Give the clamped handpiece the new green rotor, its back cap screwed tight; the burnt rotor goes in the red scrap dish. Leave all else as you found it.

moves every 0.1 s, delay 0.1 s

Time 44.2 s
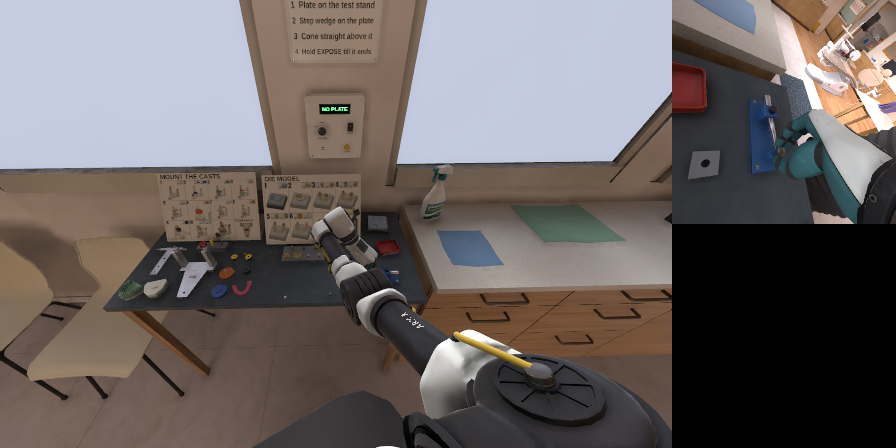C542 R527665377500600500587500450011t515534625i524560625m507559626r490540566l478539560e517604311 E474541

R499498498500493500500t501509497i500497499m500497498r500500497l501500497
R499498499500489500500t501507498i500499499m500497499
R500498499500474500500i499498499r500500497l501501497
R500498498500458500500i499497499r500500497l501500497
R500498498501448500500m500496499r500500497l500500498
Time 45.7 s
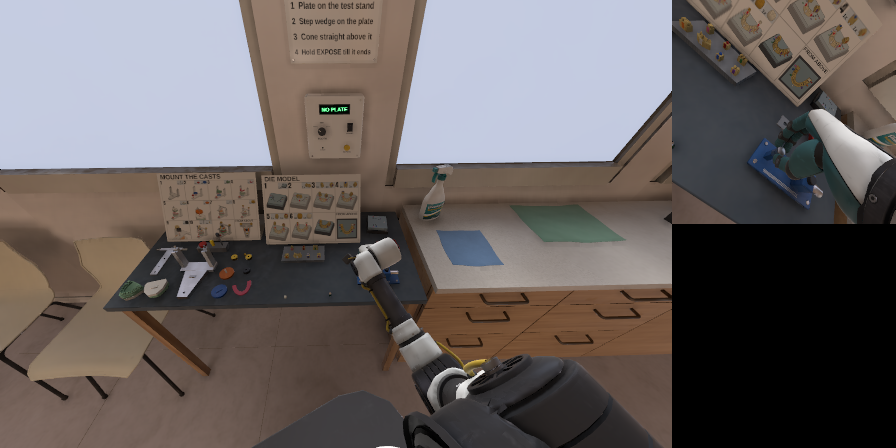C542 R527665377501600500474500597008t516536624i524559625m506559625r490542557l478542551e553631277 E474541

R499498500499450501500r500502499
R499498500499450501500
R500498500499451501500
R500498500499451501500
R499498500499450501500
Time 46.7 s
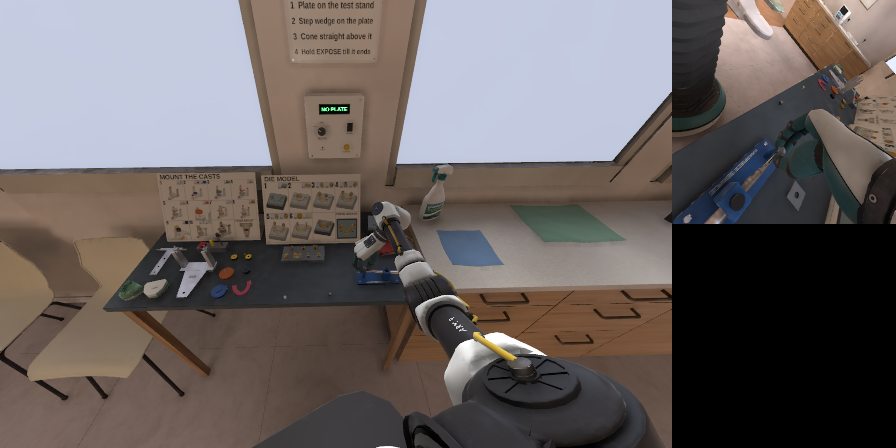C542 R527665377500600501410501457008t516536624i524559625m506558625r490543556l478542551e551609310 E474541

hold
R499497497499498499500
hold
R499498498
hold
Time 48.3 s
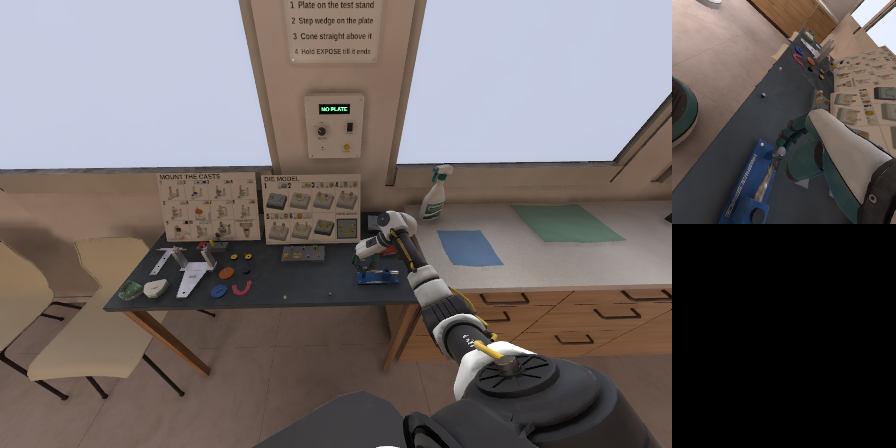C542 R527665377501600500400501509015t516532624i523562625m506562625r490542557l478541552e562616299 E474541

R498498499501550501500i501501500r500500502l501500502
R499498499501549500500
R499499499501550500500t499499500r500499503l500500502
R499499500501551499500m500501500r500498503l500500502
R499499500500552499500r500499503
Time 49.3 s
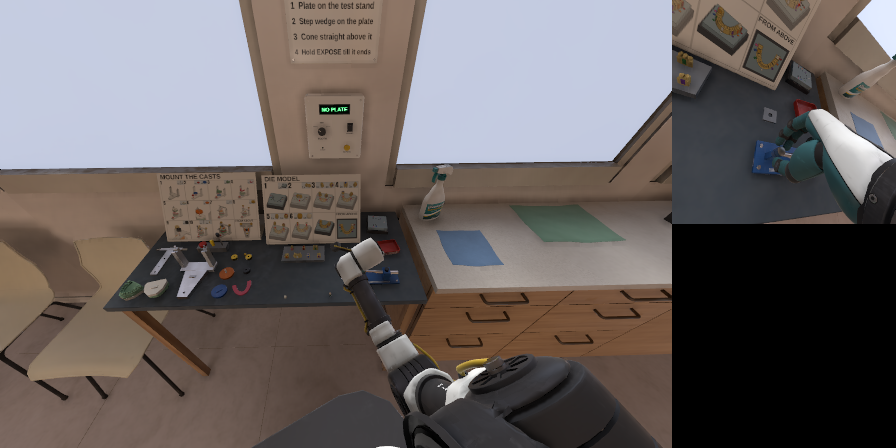C542 R527665377498600500541501591017t515531624i524563625m506563625r490540565l479540558e539632278 E474541

R498498500499557499500
R499497500500558499500
R499497500499558498500l500500501
R500497500499556499500
R500497499499550499500
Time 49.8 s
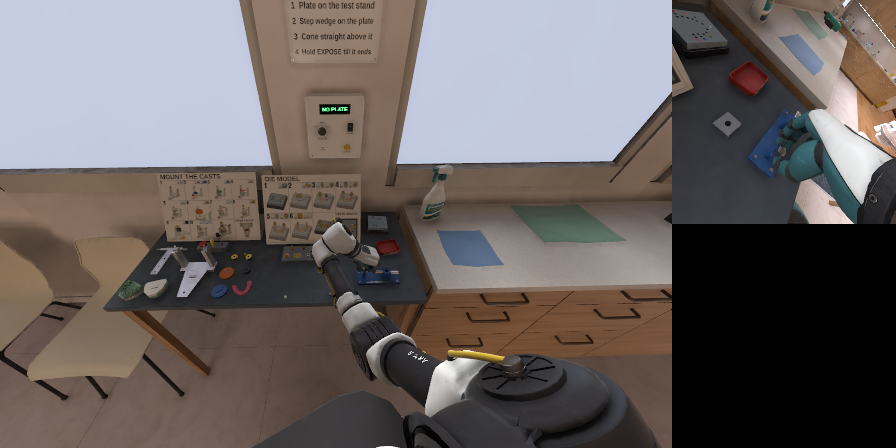C542 R527665377499600501600501510017t515531624i524563625m506563625r490540566l478539559e521620296 E474541

R501497499499545499500
R500496498499529500500
R500496498500511500500
hold
hold
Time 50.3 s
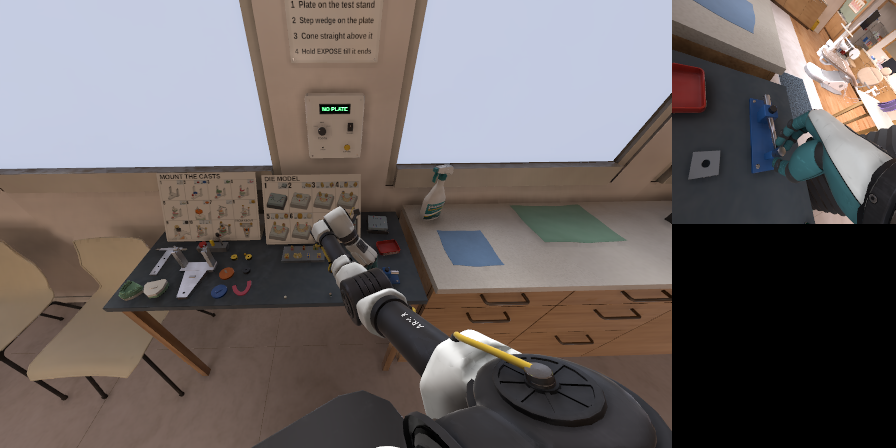C542 R527665377500600500586500449017t515531624i524563625m506563625r490540566l478539560e517604311 E474541

hold
hold
R500498499500499500500t500505500i500497500m500496500
R500498498500498500500
R500498498500497500500t500505500i500496500m500496500
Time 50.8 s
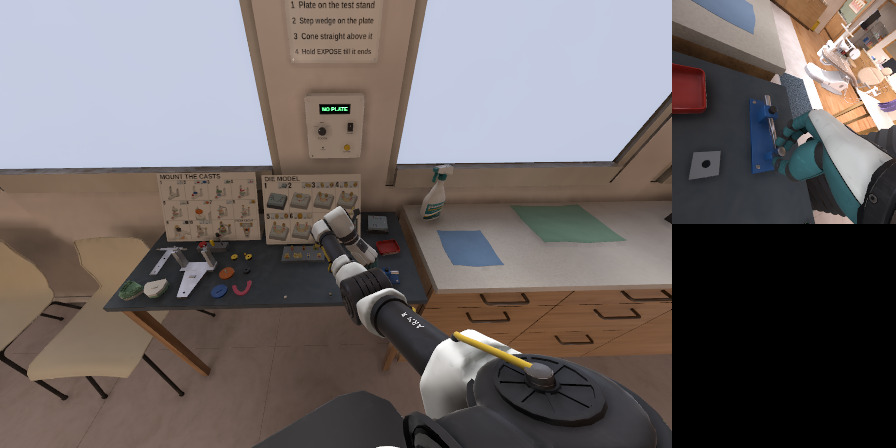C542 R527664377500600500586500450013t515533624i524561625m506561625r490540566l478539560e517604311 E474541

R499498498500495500500t500499500i500496500m500496500
R500498498500493500500m500501500
R499498498500489500500t500502499i499501500m500499500
R499499499500473500500t500508498i499500500m500498499r500500499l501500499
R499499499500456500500i499499499r500500497l501500497
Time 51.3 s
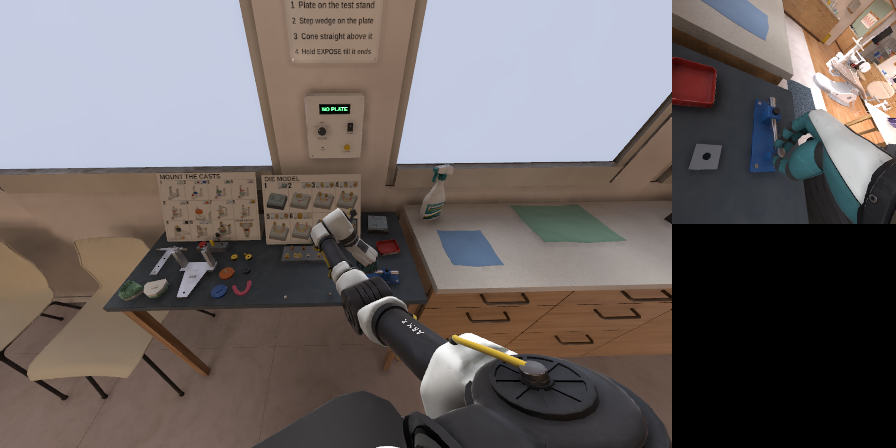C542 R527664377500600500593500464011t515533624i524559625m506560625r490540566l478539560e517608308 E474541

R499499497501446500500t500505499
R500498498501444500500t500505499i500497499m500497499r500500497l500500497
R501498498501443500500m500496498r500500497l500500498
R500498499501443500500t499506498l500500498
R500498499501443500500t499508498i499497499r500501497l500501498
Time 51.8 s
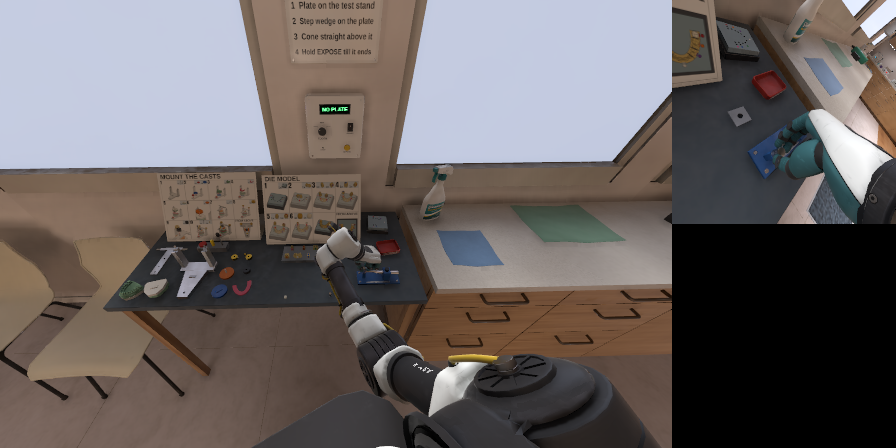C542 R527665377499600499582501558009t516535624i524559625m506559625r490540561l479540556e526626288 E474541

R500498499501444500500l501501498
R500498499501442500500r500501498l501501498
R500498499501442500500r500501498l500501498
R500498499501445501500
R500498500500447501500
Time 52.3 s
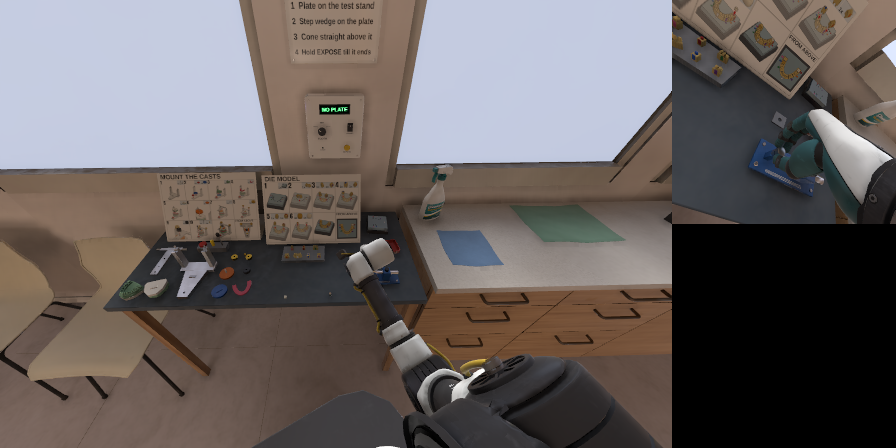C542 R527665377501600500492500600008t516535624i524559625m506559625r490541558l479541552e548632277 E474541

R500498500500449501500r499501499l500500499
R499498500500449501500
R499498500500451501500
R499498500499451501500
R500498500499450501500
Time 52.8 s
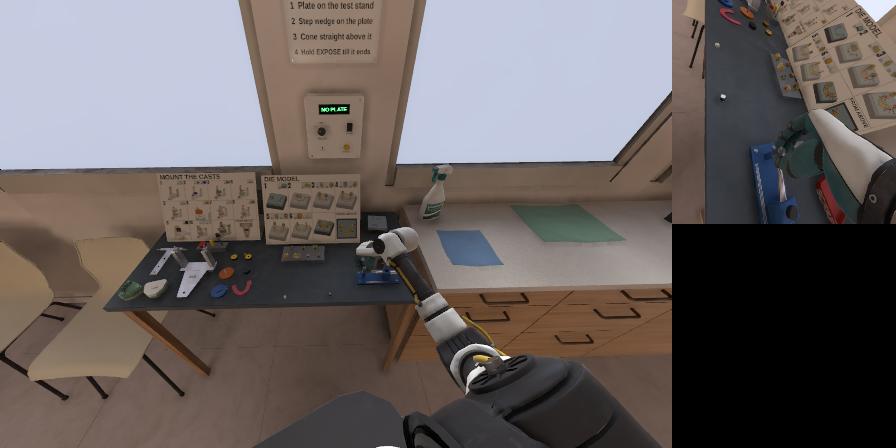C542 R527665377501600500415501553008t515536624i524559625m507559625r490542557l478541551e566623287 E474541

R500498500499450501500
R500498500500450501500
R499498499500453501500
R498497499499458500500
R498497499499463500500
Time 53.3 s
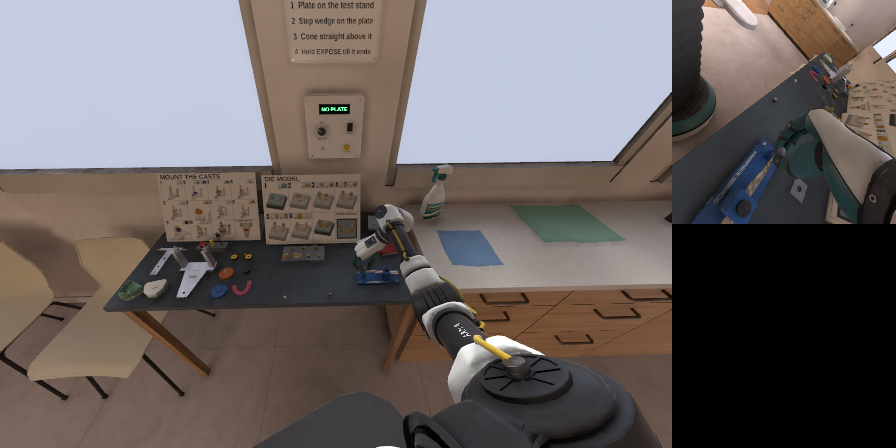C542 R527665377500600501405500469008t515536624i524559625m507559625r490542557l478541551e555612307 E474541

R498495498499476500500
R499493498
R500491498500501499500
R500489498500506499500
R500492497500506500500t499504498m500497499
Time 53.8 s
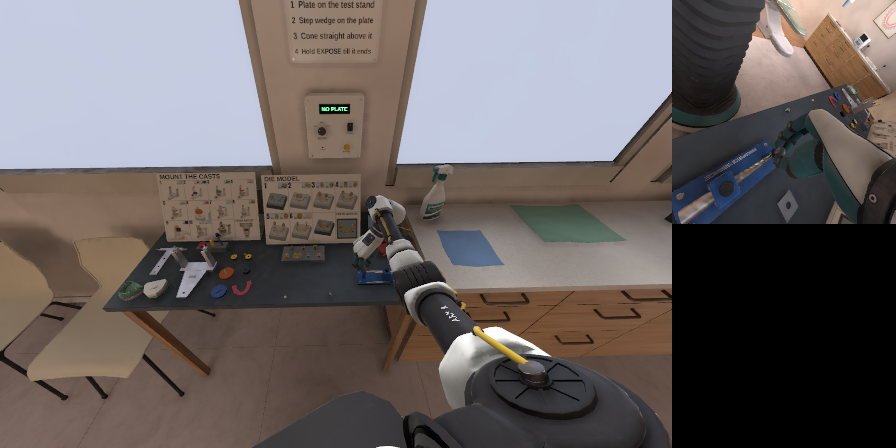C542 R527662377500600500416500445008t515536624i524559625m507559625r490542557l478541551e545604316 E474541

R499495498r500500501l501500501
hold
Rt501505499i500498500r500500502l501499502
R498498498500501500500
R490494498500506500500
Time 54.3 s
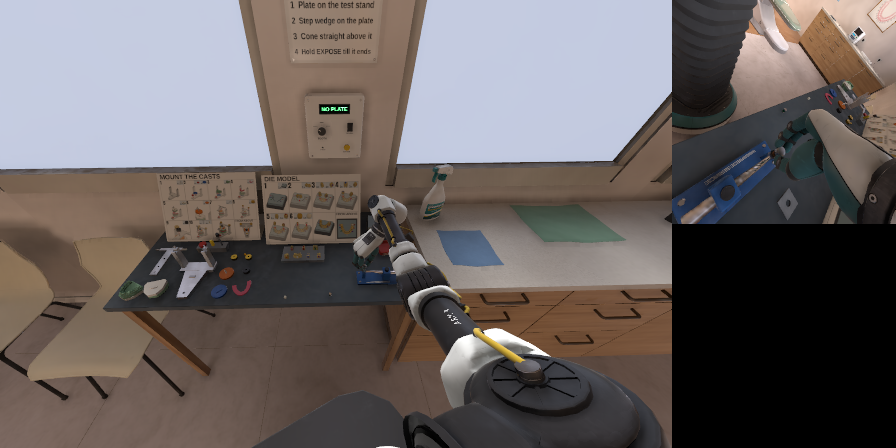C542 R527661377500600500414500449009t514535624i524559625m507559625r490542558l479541553e547605314 E474541

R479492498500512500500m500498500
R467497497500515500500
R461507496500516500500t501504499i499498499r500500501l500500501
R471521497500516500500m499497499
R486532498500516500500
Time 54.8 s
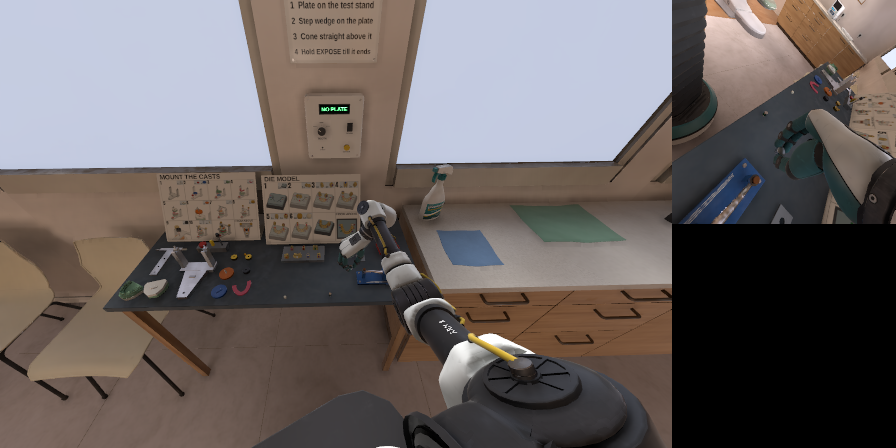C542 R513663377500600500405500470009t515535624i524559625m507559626r490542560l478540554e545611310 E474541

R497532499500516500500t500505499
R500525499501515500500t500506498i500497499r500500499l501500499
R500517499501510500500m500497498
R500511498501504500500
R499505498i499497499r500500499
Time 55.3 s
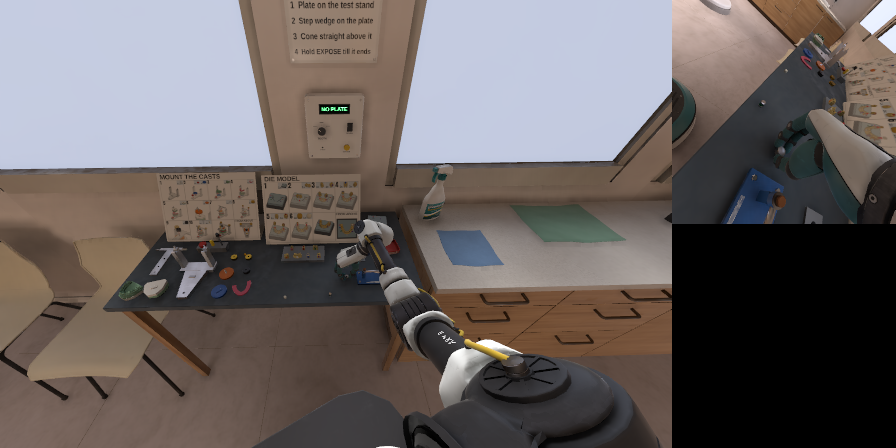C542 R511677377500600500400500494008t515535624i524559625m506558625r490542559l479540554e544616304 E474541

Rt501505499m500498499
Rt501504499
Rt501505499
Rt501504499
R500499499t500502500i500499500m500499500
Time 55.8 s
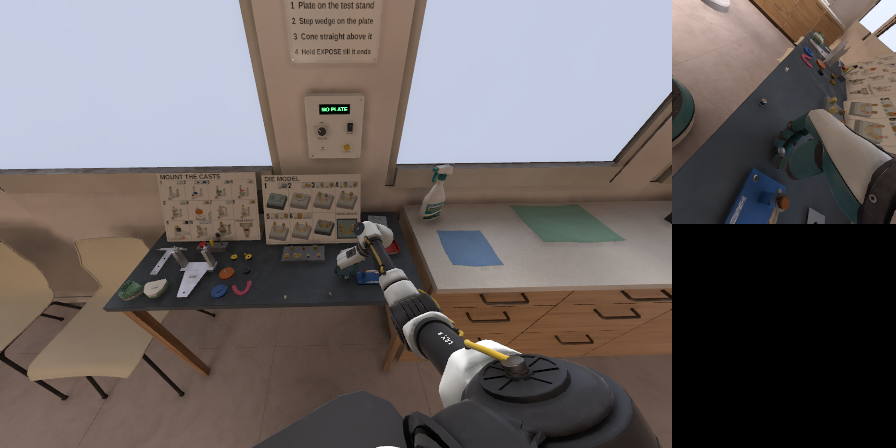C542 R511677377500600500400500494009t515535624i524559625m506558625r490542559l479540553e544617304 E474541

Rt500499500i500501500m500501500
R500498498t500497500i500503500m500503500
R500497498t500495500i500505500m500505500
R500492499500501500500i500504500
R500486499500503500500t500497500i500502500r500500502l500500502
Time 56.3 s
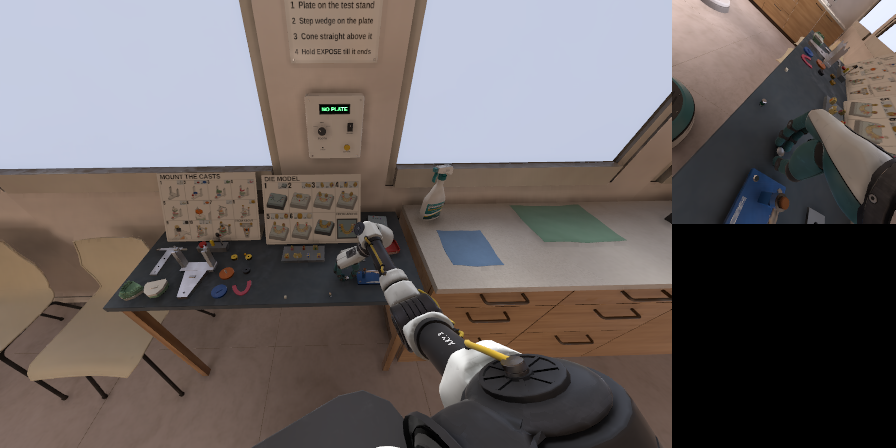C542 R511677376500600500400500494016t515531624i524563625m506562625r490542559l479540553e544617303 E474541

R500478498500508500500m500501500r500500503l500499504
R500471498500512500500t500499500m500501500r500500504
R506464499500515500500i500501500l500499504
R514462499500515500500r500500502l500500502
R527474500500515500500r500500502l500500502
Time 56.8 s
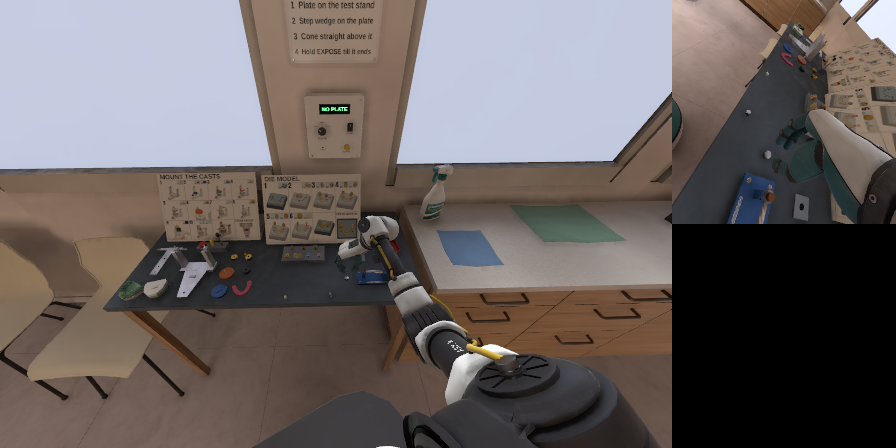C542 R513663377500600500401500513020t515529624i524565625m506564625r490542563l478539558e551619299 E474541

R536490500500515500500
R532504500500515500500r500499501
R520512499500514501500r500499501
R509514499500510500500
R503512499r500499501
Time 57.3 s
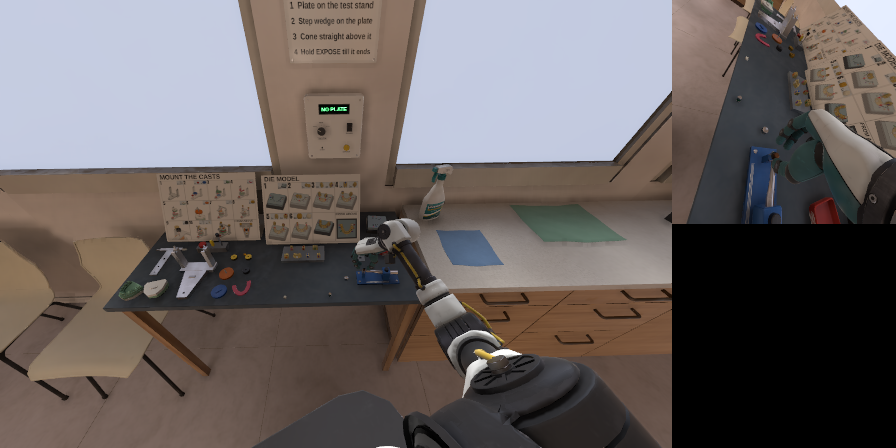C542 R526663377500600500408500539021t515529624i524565625m506565625r490541565l478539559e566619293 E474541

R499507499
R499502499500500500500
hold
hold
Rt500505500i500496500m501496500
Ri500495500
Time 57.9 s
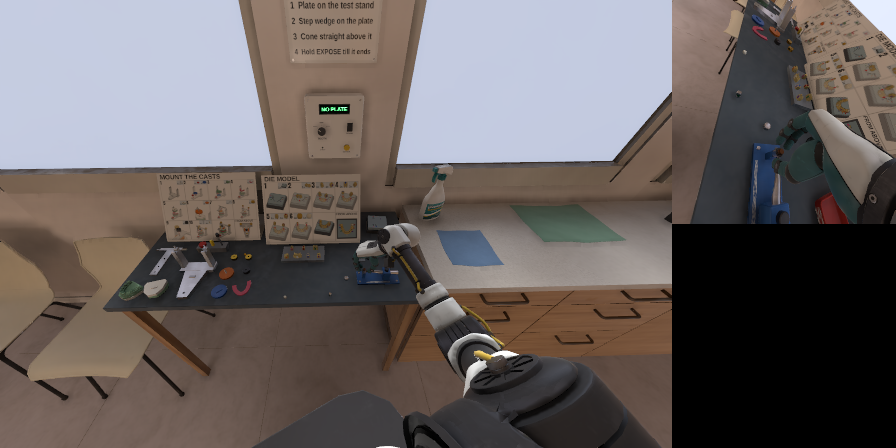C542 R527666377500600500409500541020t515529624i524565625m506564625r490540566l478539559e566620292 E474541

R499498500t500505500i500495500m500495500
Rt500505500i500495500m500495500
Rt500505500i500495500m500495500
Rt499506499i500495500m500495500
Rt499507499i500495500m500497500
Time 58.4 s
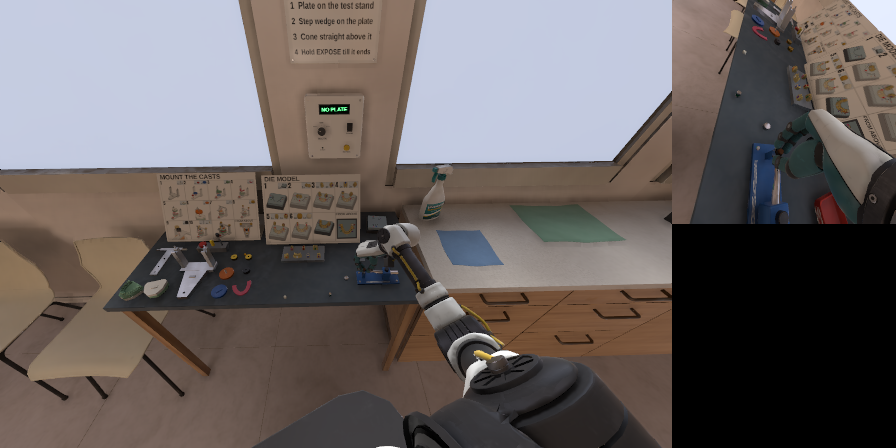C542 R527665377500600500409500541008t516534625i524557626m507557626r490540566l478539559e566620292 E474541

Rt499507500i500499500m500500499
Rt499505499
Rt499505498i499497499m500496499r500500499l501500499
Ri499496499r500500498l501500498
Rt500505498i499495499m499495499r500500497l501500497
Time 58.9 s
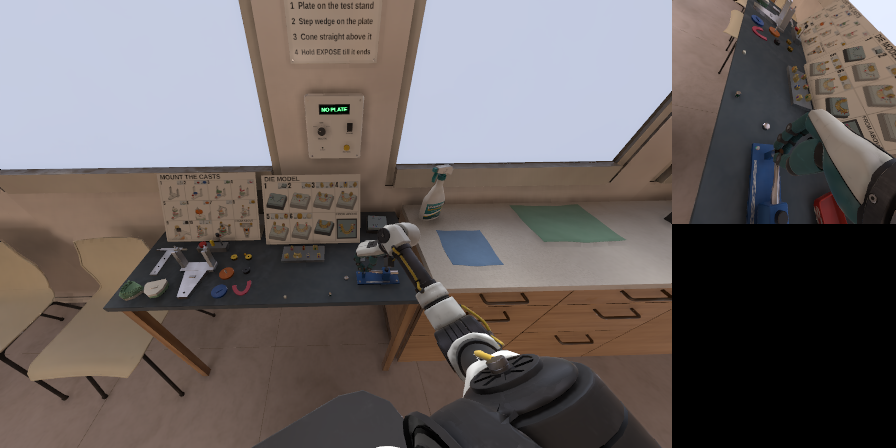C542 R527665377500600500409500541003t516538625i524555626m507556626r490540565l479539559e566620292 E474541

hold
R500499498i499497499r500501498l500501498
R500498499r500501498
R500495499
R500492499
R499488499
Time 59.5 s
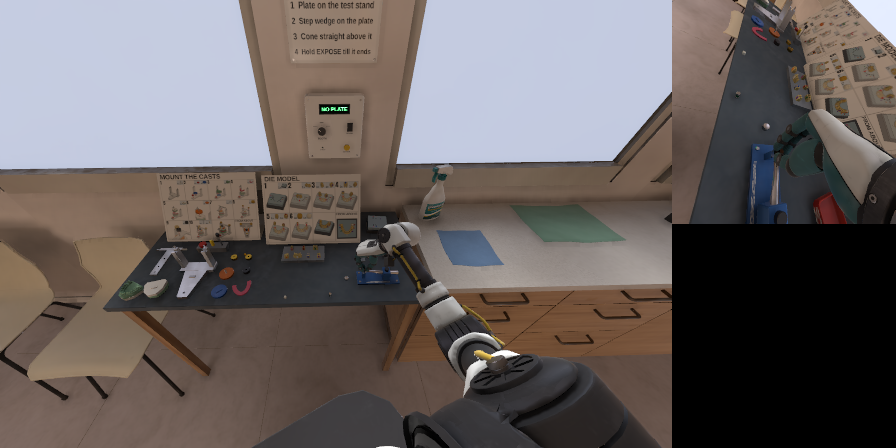C542 R527664377500600500409500541001t515538624i524554626m506554626r490541561l479540556e567620292 E474541

R499486499
R499490499
hold
hold
R506494506502507502500
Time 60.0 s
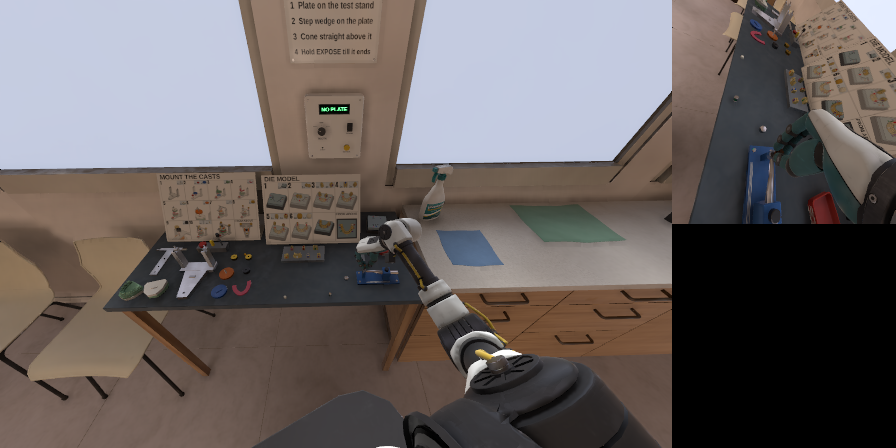C542 R527661377500600500409500541001t515538624i524554626m506554625r490541561l479540556e568619293 E474541

R514491515504513504500
R522494523504515504500
R525500529504516504500
R527502532505516504500
R527503532505516504500
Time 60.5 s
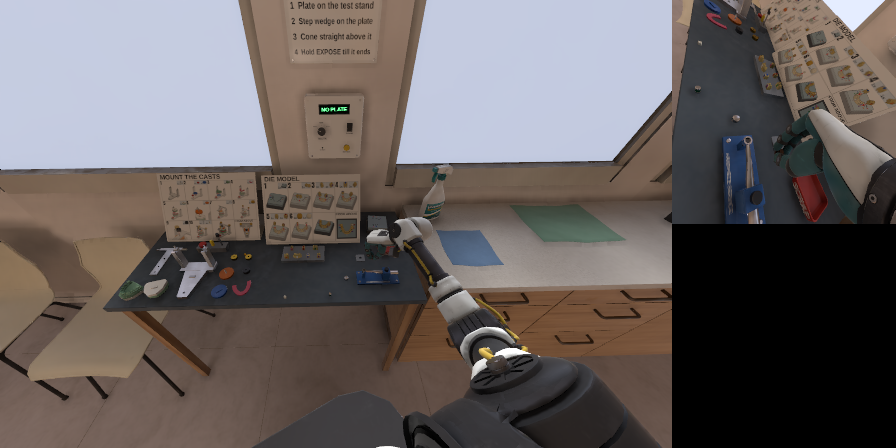C542 R536659389494600506421491561001t515538624i524553626m506554625r490541561l479540556e572616294 E474541

R527503532505516504500
R527503531505516504500
R527502531505516504500
R526502531505516504500
R522502527505515504500
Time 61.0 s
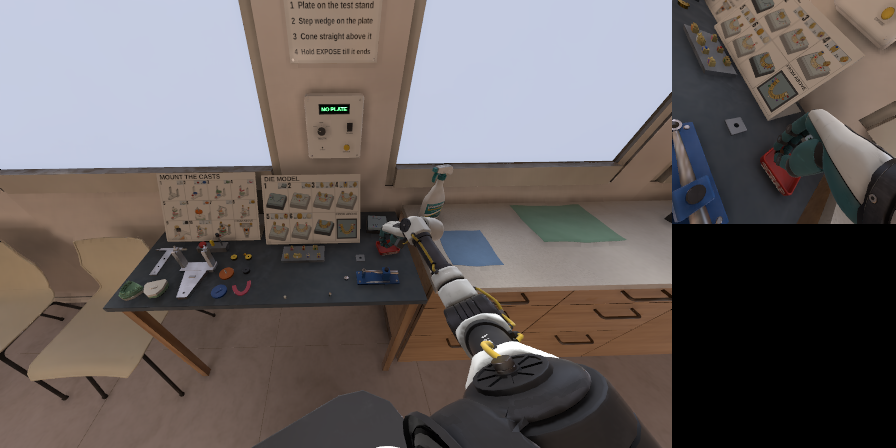C542 R551662407489598517443480580001t515538624i524553626m506554625r490541561l479540556e571612300 E474541

R518502521505514503500
R510500512503509502500
hold
R499498499501501499500
hold
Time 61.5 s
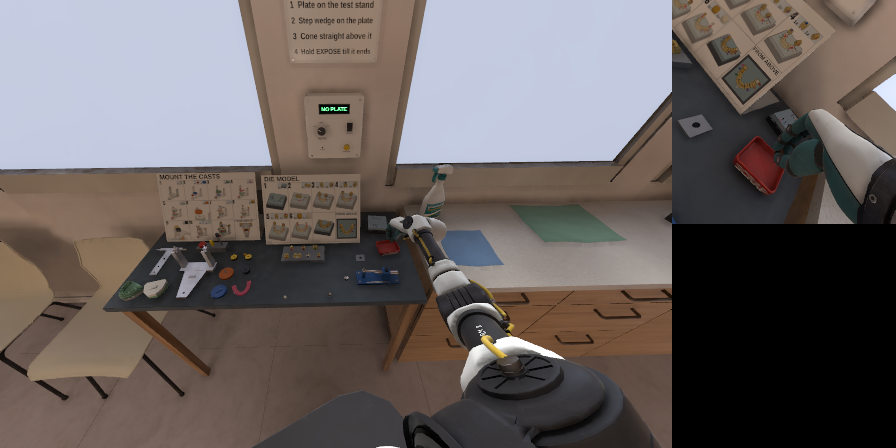C542 R558663415488597523457474587001t515538624i524553626m506554625r490541561l479540556e568609305 E474541

hold
R498509499t499505499m501498500
R497521499
R496524499
R497519499
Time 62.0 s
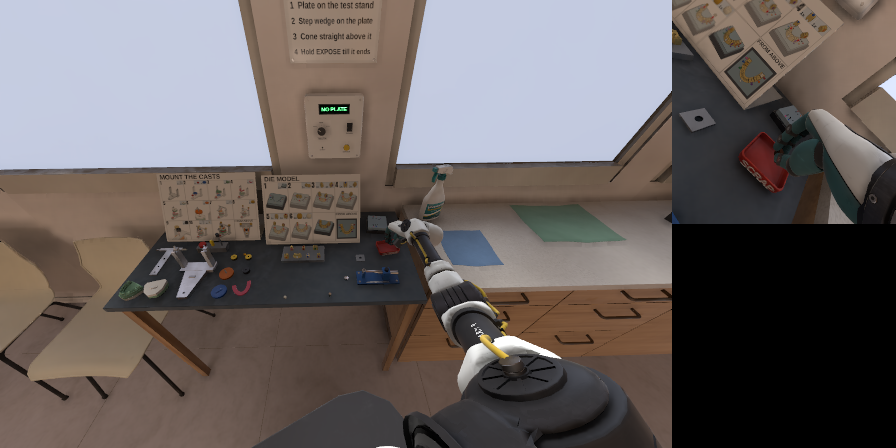C542 R557669415489597523458474587001t515538625i524553626m507555626r490541561l479540556e565609306 E474541

R498513499
R498509498
hold
hold
R500499497
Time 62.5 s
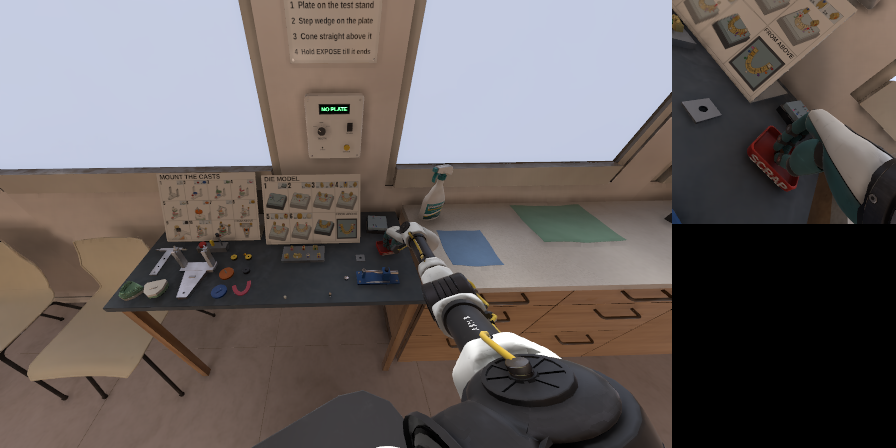C542 R557675415489597524458474587001t514538625i524553626m507555626r490541561l479540556e560607310 E474541

hold
hold
Rt501503499
Rt500501500i500499500m500499500
Rt500499500i500501500m500501500
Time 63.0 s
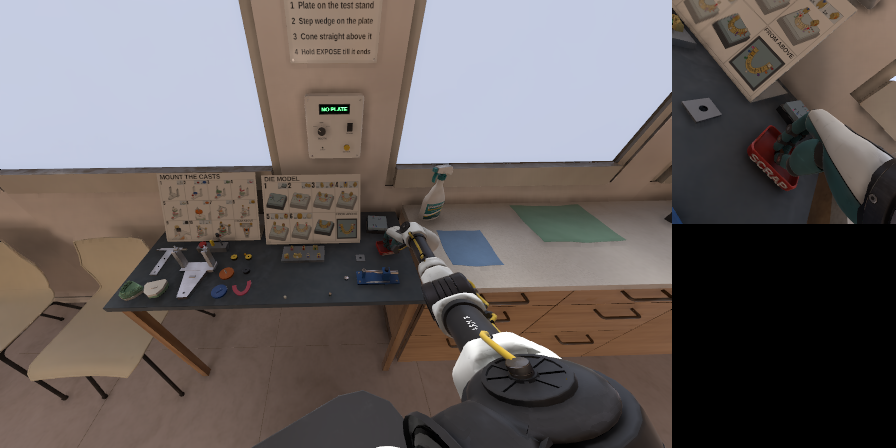C542 R557675416489597524458474587001t515538625i524553626m507555626r490541561l479540556e560606310 E474541

R500498497t500497500i500503500m500503500
R499491497t500495500i500505500m500505500
R499483498t500491500i500510500m500509499r500500502l500500502
R499474499499499500500t500494500i500507500m500507499l500499503
R498468497498497499500t500498499m500503499r500500502
